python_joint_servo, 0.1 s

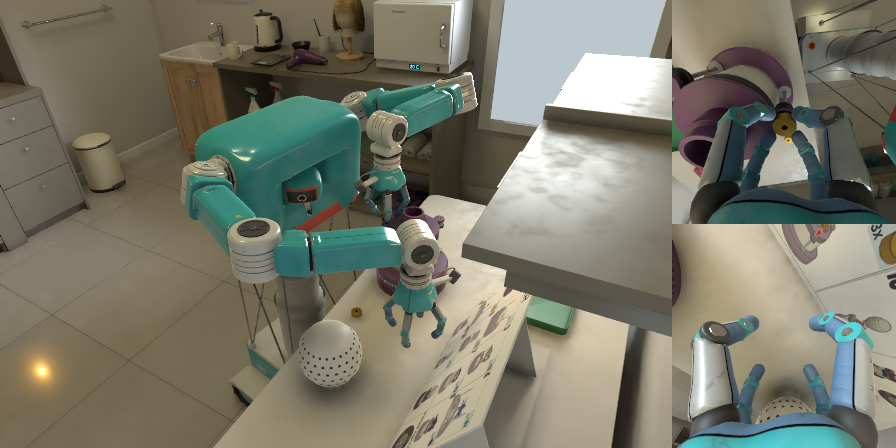R joints 89 40 -76 73 -87 87 -56, 560 -162 62, 0 0 -100, 29 -96 0, 74, tips 0 -43 123, 44 0 123, 0 44 123, -44 0 123. L joints 107 35 -72 107 -73 89 -45, 354 20 173, 1 -1 -100, -77 -64 0, 29, tips 0 21 123, 21 0 123, 0 -22 123, -22 0 123. Torso joints 346. Base. Camera 945 -754 783, -59 59 -55, 74 67 -6
right.servo_j([1.553, 0.700, -1.326, 1.278, -1.514, 1.516, -0.981])
right.gripper.move(0.074)
right.move_thumb(0.000, -0.043, 0.123)
right.move_index(0.044, 0.000, 0.123)
right.move_middle(0.000, 0.044, 0.123)
right.move_ring(-0.044, 0.000, 0.123)
left.servo_j([1.872, 0.612, -1.260, 1.876, -1.266, 1.550, -0.777])
left.gripper.move(0.029)
left.move_thumb(0.000, 0.021, 0.123)
left.move_index(0.021, 0.000, 0.123)
left.move_middle(0.000, -0.022, 0.123)
left.move_ring(-0.022, 0.000, 0.123)
torso.move(0.346)
base.move(0.000, 0.000, 0.000)

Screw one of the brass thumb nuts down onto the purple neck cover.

right.servo_j([1.554, 0.701, -1.325, 1.279, -1.513, 1.517, -0.981])
right.move_thumb(0.000, -0.044, 0.123)
right.move_middle(0.000, 0.043, 0.123)
left.servo_j([1.924, 0.628, -1.317, 1.878, -1.230, 1.494, -0.287])
left.gripper.move(0.031)
left.move_thumb(0.000, 0.022, 0.123)
left.move_index(0.022, 0.000, 0.123)
